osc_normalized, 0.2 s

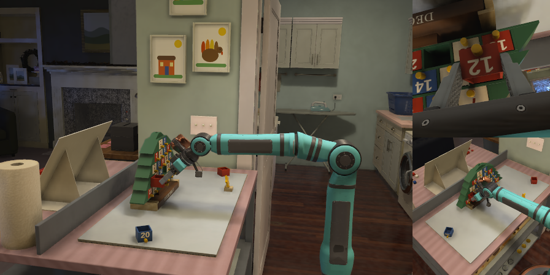R 749 104 144, 70 9 -71, -12 99 0, 50. Base. Camera 71 1576 638, 31 -93 -19, -95 -32 2

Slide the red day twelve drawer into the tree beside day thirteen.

[0.067, 0.012, 0.001, 0.000, 0.000, 0.000, 0.20, 0.000, 0.000, 0.000]
